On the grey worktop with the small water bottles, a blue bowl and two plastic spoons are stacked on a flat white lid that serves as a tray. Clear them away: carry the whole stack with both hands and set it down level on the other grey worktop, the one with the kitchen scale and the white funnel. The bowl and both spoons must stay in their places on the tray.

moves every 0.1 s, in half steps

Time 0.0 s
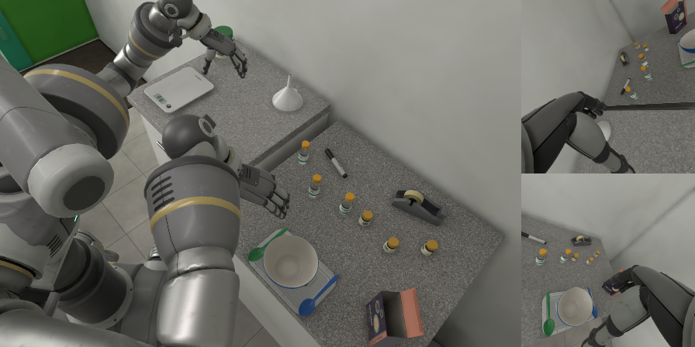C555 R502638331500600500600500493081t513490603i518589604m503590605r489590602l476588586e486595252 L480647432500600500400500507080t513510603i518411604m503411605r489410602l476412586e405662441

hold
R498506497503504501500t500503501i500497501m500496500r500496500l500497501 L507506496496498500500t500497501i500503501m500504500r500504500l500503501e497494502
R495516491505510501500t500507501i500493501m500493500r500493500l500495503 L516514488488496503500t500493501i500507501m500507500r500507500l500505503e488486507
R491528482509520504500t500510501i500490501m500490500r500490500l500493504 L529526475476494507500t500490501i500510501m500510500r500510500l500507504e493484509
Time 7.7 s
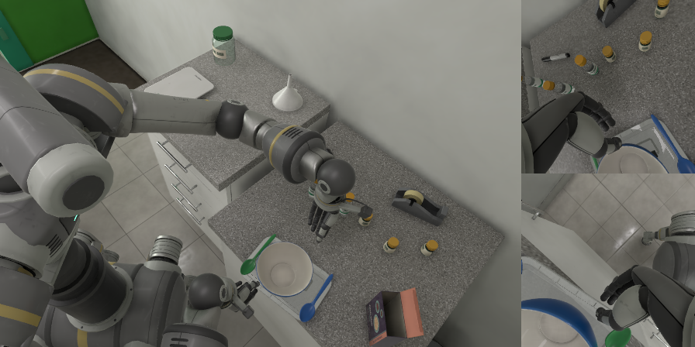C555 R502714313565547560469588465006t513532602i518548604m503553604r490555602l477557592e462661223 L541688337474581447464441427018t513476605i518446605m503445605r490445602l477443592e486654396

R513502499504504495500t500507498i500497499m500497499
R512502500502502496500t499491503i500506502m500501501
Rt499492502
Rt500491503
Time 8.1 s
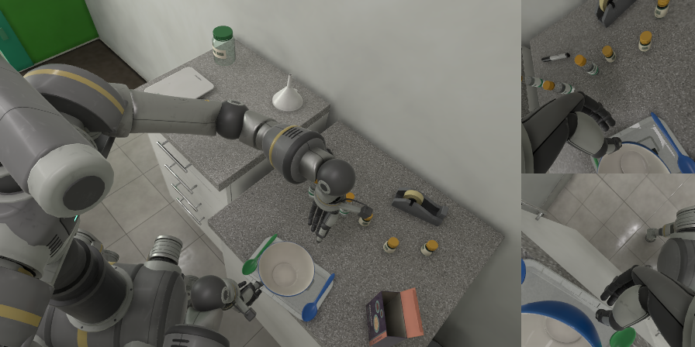C555 R504714313567544560470590467015t512525604i518553605m503553605r490555602l477556592e462661223 L541688337474581447464441427018t513476605i518446605m503445605r490445602l477443592e487654396

Rt500497500m500501500
hold
Rt500505499i500498500m500498500r500498500l500498500
R503500501t500506500i500495500m500496500r500495500l500495500
R504500500500498500500t500504500i500495500m500496500r500495500l500494500
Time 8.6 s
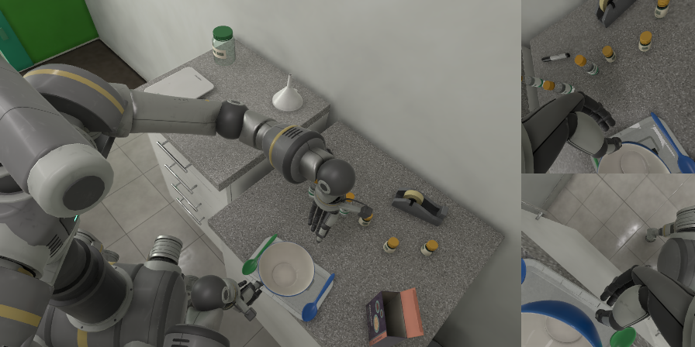C555 R504714313567544560470590467011t512527604i518551606m503551605r490552602l477553592e462661223 L541687337474581447464441427018t513476605i518446605m503445605r490445602l477443592e487654396

R506500499t500504500i500494500m500495500r500495500l500494500
R505500497500498500500t500504500i500494500m500495500r500494500l500494500
R503500498t500504500i500494500m500495500r500495500l500494500
R502500499500498500500i500495500m500495500r500494500
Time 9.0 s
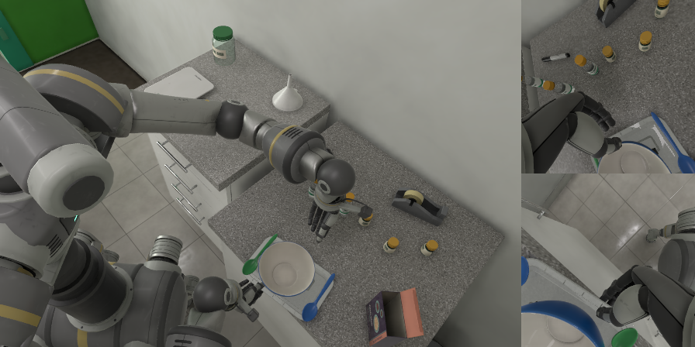C555 R505714313566544561471590466003t512530605i518546606m503546605r490546603l476547592e462661223 L541688337474581447464441427018t513476605i518446605m503445605r490445602l477443592e487654397

Rt501501500i500497499m500499500r500495500l501498499
R499500498500496500500t502519492i499489495m500497497r500496499l501497499 L498502501
R497500495500494500500t505535480i498481490m501493495r501494497 L499504503
R496498493501492502500t508544468i498476485m501489493r501493496 L499504503
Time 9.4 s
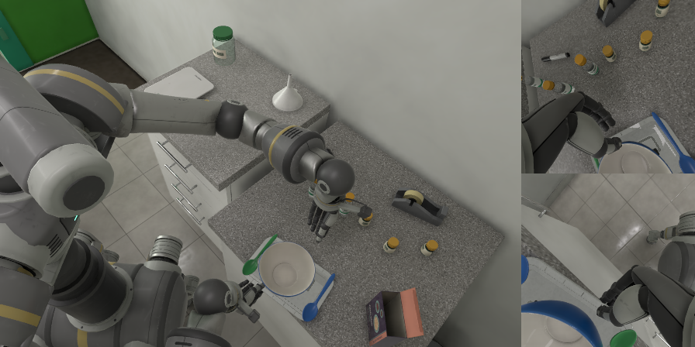C555 R505714313564544563472590466000t513532604i518544606m504544604r489544603l477545592e462660222 L541688337474581447464441427018t513476605i518446605m503445605r490445602l477443592e486654397

R495500491501488502500t507542471m501490495l501498499 L498506504
R497500490500486500500i497475485m500488494r502492496l501497499 L498508504
R497500490500486500500i498474485r502491496 L498512504
R497500490500484500500l500498500 L498512501
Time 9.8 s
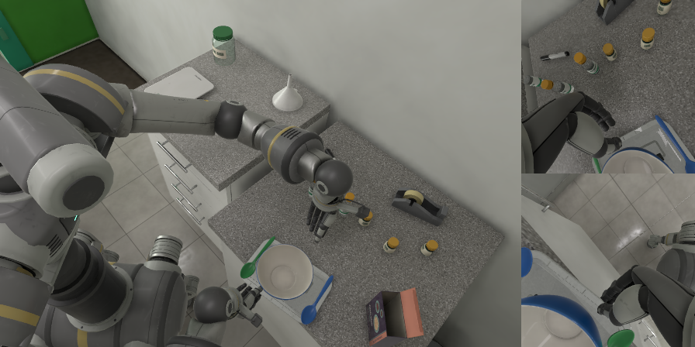C555 R504714311557544569476590463000t513534603i518544606m506545605r490544603l477543591e461658219 L540690338474581447464441427018t513476605i518446605m503445605r490445602l477443592e486655397

R497500488501482502500 L497514499
R498502489501482502500 L497516499
R500502488498482501500t506538473m498487493r502490495l500499500 L496520500
R503500489498480501500 L497522499
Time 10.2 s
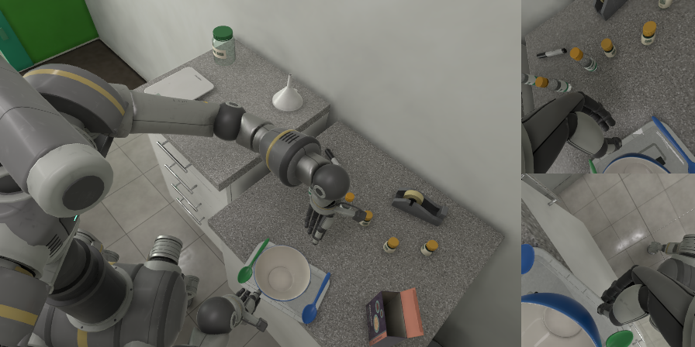C555 R504714309548544576481590460000t513534603i518544606m506544605r490544603l477542591e460654216 L539694338474581447464441427018t513476605i518446605m503445605r490445602l477443592e485656398

R503500489501480502500e505476490 L498522497
R504500491501482502500 L497522495
R504500491498484501500 L497522495
R502500492498486501500 L497520495
